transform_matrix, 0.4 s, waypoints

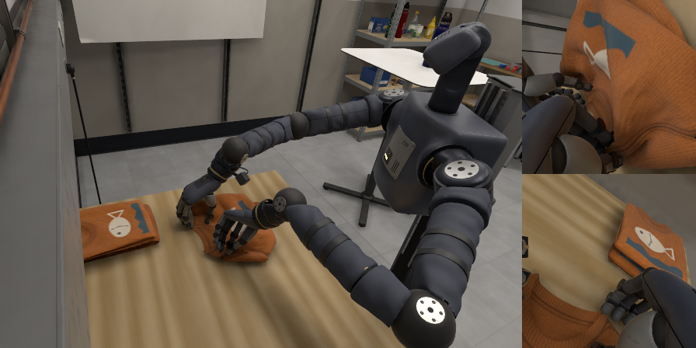R 655 127 17, -2 9 -100, 90 43 2, 32, tips 15 23 125, 21 70 125, 4 70 125, -13 71 121, -28 73 109. L 567 227 27, 46 35 -81, -45 88 12, 0, tips 16 -41 124, 22 -54 127, 3 -49 126, -12 -46 122, -28 -49 109. Base. Camera 545 794 637, -5 -83 -55, -99 0 11
right matrix: -0.432 0.902 -0.022 0.655 0.898 0.432 0.089 0.127 0.090 0.018 -0.996 0.017; gripper: 0.032; thumb: 0.015 0.023 0.125; index: 0.021 0.070 0.125; middle: 0.004 0.070 0.125; ring: -0.013 0.071 0.121; little: -0.028 0.073 0.109
left matrix: -0.761 -0.453 0.465 0.567 -0.312 0.883 0.350 0.227 -0.569 0.121 -0.813 0.027; gripper: 0.000; thumb: 0.016 -0.041 0.124; index: 0.022 -0.054 0.127; middle: 0.003 -0.049 0.126; ring: -0.012 -0.046 0.122; little: -0.028 -0.049 0.109
base: 0.000 0.000 0.000

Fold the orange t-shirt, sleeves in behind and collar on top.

right matrix: -0.432 0.902 -0.022 0.655 0.897 0.432 0.088 0.127 0.089 0.018 -0.996 0.015; gripper: 0.021; thumb: 0.016 0.030 0.125; index: 0.021 0.065 0.125; middle: 0.004 0.065 0.125; ring: -0.013 0.067 0.121; little: -0.028 0.068 0.109
left matrix: -0.761 -0.453 0.464 0.567 -0.312 0.883 0.350 0.227 -0.569 0.122 -0.813 0.027; thumb: 0.022 -0.083 0.098; index: 0.018 -0.023 0.110; middle: 0.005 -0.036 0.118
base: 0.000 0.000 0.001
